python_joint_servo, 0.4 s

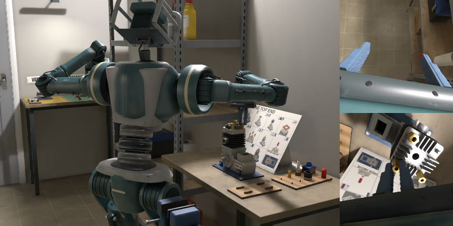R joints 82 42 -78 92 -95 97 -139, 503 -210 234, 0 0 -100, -14 99 0, 13. L joints 123 101 -87 126 -115 105 59, 339 529 422, 46 49 -74, 72 -69 0, 95. Torso joints 420. Base. Camera -1178 -864 612, 83 52 -18, 53 -85 -1
right.servo_j([1.436, 0.735, -1.360, 1.605, -1.667, 1.691, -2.430])
right.gripper.move(0.013)
left.servo_j([2.141, 1.766, -1.518, 2.202, -2.006, 1.829, 1.022])
left.gripper.move(0.095)
torso.move(0.420)
base.move(0.000, 0.000, 0.000)

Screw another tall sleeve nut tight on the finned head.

right.servo_j([1.432, 0.731, -1.354, 1.606, -1.672, 1.696, -2.228])
right.gripper.move(0.008)
left.servo_j([2.140, 1.767, -1.518, 2.202, -2.006, 1.828, 1.021])
